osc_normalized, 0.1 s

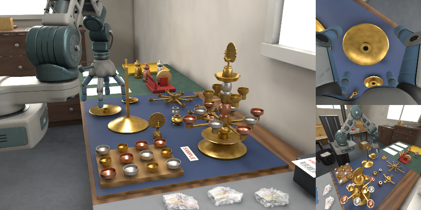R 377 335 77, 0 0 -100, 27 96 0, 146, tips 0 -83 157, 82 0 158, 0 82 158, -83 0 158. Base. Camera 270 -872 460, 25 91 -33, 96 -27 0

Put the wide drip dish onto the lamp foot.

[0.000, -0.026, -0.044, 0.000, 0.000, 0.000, -0.83, 0.000, 0.000, 0.000, 0.000, 0.000, 0.000, 0.000, 0.000, 0.000, 0.000, 0.000, 0.000, 0.000, 0.000, 0.000]
